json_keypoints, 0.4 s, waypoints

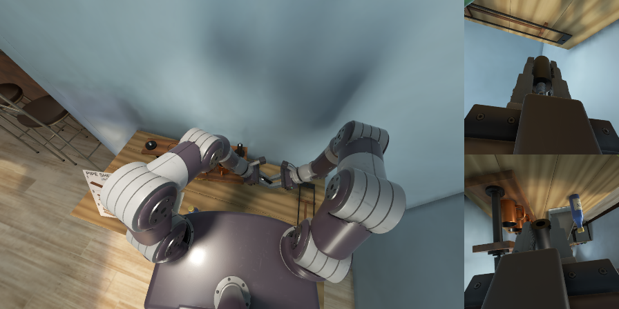R 351 -144 223, 0 69 -72, -100 0 0, 26. L 351 -118 242, -1 -72 -69, 100 0 0, 26. Base. Camera 12 5 974, 54 5 -84, 9 -100 0
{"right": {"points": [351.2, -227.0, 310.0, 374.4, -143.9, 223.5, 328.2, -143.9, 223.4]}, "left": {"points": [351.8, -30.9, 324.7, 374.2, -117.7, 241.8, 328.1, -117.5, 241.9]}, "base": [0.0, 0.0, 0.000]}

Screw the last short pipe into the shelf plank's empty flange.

{"right": {"points": [351.0, -227.0, 310.2, 384.2, -143.8, 223.7, 318.1, -143.9, 223.5]}, "left": {"points": [351.7, -30.7, 324.8, 367.6, -117.7, 241.9, 334.7, -117.5, 242.0]}, "base": [0.1, 0.1, 0.001]}
